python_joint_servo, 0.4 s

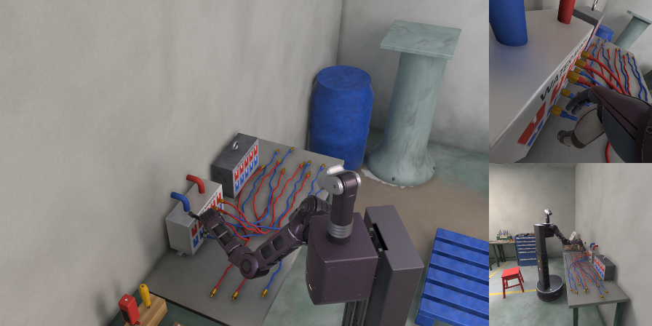R joints 36 0 60 82 -48 -75 71, 426 -494 80, 36 -1 -93, -55 -81 -20, 36, tips 11 17 104, 20 65 105, 5 67 105, -9 34 51, -18 34 47. Torso joints 790. Base. Camera 368 852 1508, -6 -78 -62, -99 10 -3
arm.servo_j([0.630, -0.006, 1.047, 1.435, -0.840, -1.315, 1.248])
arm.gripper.move(0.036)
arm.move_thumb(0.011, 0.017, 0.104)
arm.move_index(0.020, 0.065, 0.105)
arm.move_middle(0.005, 0.067, 0.105)
arm.move_ring(-0.009, 0.034, 0.051)
arm.move_little(-0.018, 0.034, 0.047)
torso.move(0.790)
base.move(0.000, 0.000, 0.000)

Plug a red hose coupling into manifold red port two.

arm.servo_j([0.384, -0.045, 0.840, 1.717, -0.552, -1.395, 1.039])
arm.gripper.move(0.033)
arm.move_thumb(0.012, 0.016, 0.104)
arm.move_index(0.020, 0.062, 0.105)
arm.move_middle(0.005, 0.063, 0.105)
arm.move_ring(-0.009, 0.034, 0.054)
arm.move_little(-0.018, 0.034, 0.048)
